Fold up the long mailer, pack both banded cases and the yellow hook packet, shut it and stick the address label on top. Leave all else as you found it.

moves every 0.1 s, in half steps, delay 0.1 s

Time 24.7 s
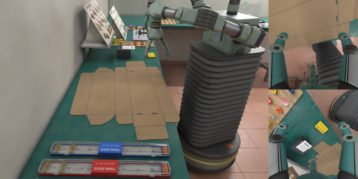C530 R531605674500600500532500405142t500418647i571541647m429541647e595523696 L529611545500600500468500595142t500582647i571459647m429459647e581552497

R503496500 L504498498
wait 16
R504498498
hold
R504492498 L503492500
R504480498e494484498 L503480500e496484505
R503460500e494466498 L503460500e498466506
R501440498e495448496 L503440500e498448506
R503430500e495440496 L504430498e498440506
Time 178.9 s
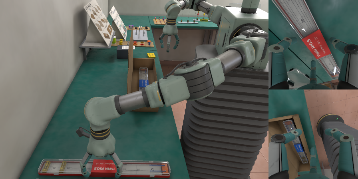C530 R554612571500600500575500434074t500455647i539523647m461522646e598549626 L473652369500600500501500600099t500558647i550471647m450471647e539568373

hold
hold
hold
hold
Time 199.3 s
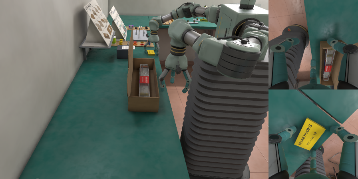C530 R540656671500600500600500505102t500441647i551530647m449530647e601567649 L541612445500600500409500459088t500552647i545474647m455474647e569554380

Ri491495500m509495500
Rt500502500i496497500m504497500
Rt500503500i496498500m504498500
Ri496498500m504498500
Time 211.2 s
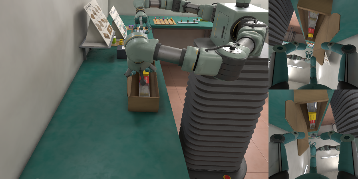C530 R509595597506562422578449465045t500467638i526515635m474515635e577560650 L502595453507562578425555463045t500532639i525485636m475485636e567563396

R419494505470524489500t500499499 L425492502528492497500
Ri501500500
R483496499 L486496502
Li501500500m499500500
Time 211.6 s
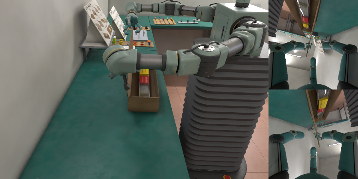C530 R493594598498547412569437465054t500465637i530518637m470518637e566564641 L487594454506547588428563471054t500535637i530482637m470483637e555566408

hold
R504498498500500500500
L502498501
hold
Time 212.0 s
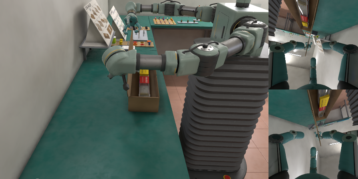C530 R493593598497546411569437465054t500464637i530518637m470518637e565564641 L487593454505546588428563471055t500535637i531482637m469482637e555566408

hold
hold
hold
L506496502
R507496498 L508496503
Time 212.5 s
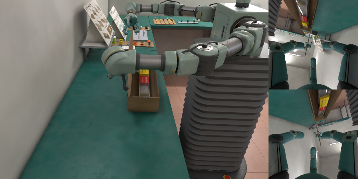C530 R493594598497546411569437465054t500464637i530518637m470518637e565564641 L487593454505546588428563471055t500535637i531482637m469482637e555566409

hold
hold
hold
hold
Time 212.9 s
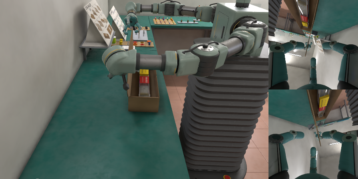C530 R493593598497546411569437465054t500464637i530518637m470518637e565564641 L487593454505546588428563471055t500535637i531482637m469482637e555566408

R501498463 L506498531
R499498430 L508500560
R499498405 L510498584
R497496403501500506500e492506491 L509498589501500506500
R498494422501500518500e500504500 L507496575502498520500
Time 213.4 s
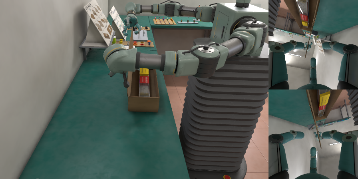C530 R493594591498546411569437465054t500464637i530518637m470518637e565565641 L487594460505547588428563471055t500535637i531482637m469482637e556567407

R501492444501500534500 L506494553503498535500e518516481
R502490468502500550500 L506490531503498548500e529516470
R505488484503500558500 L506488515503500558500
R505488494502500562500 L505488507503500561500
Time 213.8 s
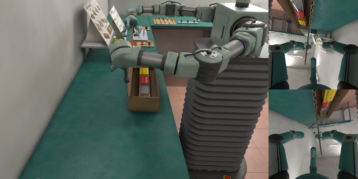C530 R492593581492546412577446465054t500464637i530518637m470518637e567566643 L487593470498546589421553471055t500535637i531482637m469482637e558570405

R506490499502500562500 L506490502504500562500
R513490500503500564500 L512490501503500564500
R521490499502502565500 L521490499503500564500
R534490499502500568500 L534490499502500568500
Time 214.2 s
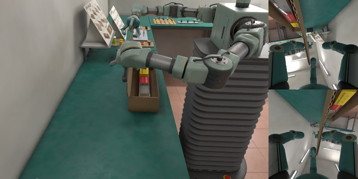C530 R492592580477542412590474465054t500464637i530518637m470518637e574569648 L488592471484542589408526472055t500535637i531482637m469482637e565573399

R545492498503500571500 L545490498503500571500
R552494498503500574500 L554494497504500575500
R558498497505500578500i500498500 L558496497505500578500m501498500
R561502497503500584500i500497500m501504500 L561502497505500583500i499504500
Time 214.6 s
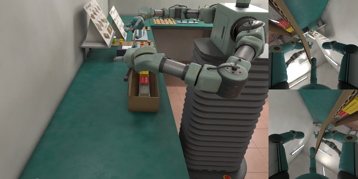C530 R497591580464533413593508464056t500464637i531520637m469515637e585574655 L493591471471533590404492472056t500535637i531480637m468484637e576578392

R562506496503500589500i500495500 L561506497505500588500m502496499
R559510496502500591500 L558510497505500591500i499506500
R557514496505500591500m502506500 L555512498505500591500i499507500m502495499
R551518497504500592500i499493500 L550516498504500592500i498508500m502494500
